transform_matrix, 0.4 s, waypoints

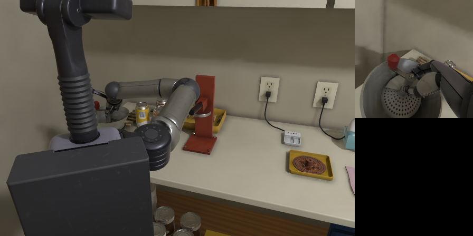R 609 -77 144, 28 39 -88, 85 -53 3, 22, tips 13 21 105, 21 56 106, 5 55 106, -9 36 47. Base. Camera -572 -48 671, 86 -25 -44, -28 -96 -2
matrix: 0.451 0.849 0.276 0.609 0.755 -0.528 0.388 -0.077 0.475 0.033 -0.879 0.144; gripper: 0.022; thumb: 0.013 0.021 0.105; index: 0.021 0.056 0.106; middle: 0.005 0.055 0.106; ring: -0.009 0.036 0.047
base: 0.000 0.000 0.000

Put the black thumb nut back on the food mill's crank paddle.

matrix: 0.451 0.849 0.276 0.608 0.755 -0.528 0.388 -0.077 0.475 0.034 -0.879 0.144; gripper: 0.040; thumb: 0.013 0.013 0.105; index: 0.020 0.066 0.106; middle: 0.005 0.066 0.106; ring: -0.009 0.034 0.054
